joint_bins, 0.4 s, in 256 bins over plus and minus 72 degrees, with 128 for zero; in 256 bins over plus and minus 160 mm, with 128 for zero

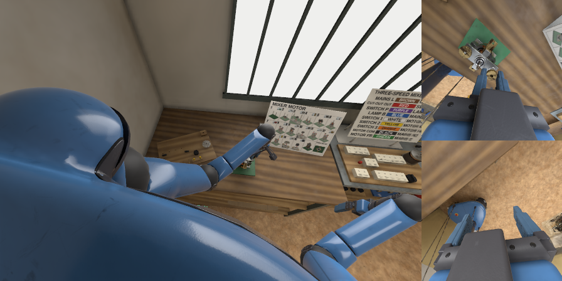R joints 31 15 99 0 -113 -31, 452 -441 201, 0 0 -100, 0 -100 0, 94. L joints -23 23 78 0 -101 77, 537 20 157, 0 0 -100, 80 -59 0, 24. Torso joints 830. Base. Head 30 58. Camera 90 34 921, 46 27 -85, 50 -87 0

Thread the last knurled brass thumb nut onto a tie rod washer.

128 128 128 128 128 128 255 128 128 126 128 129 128 0 128 128 128 128 128 128
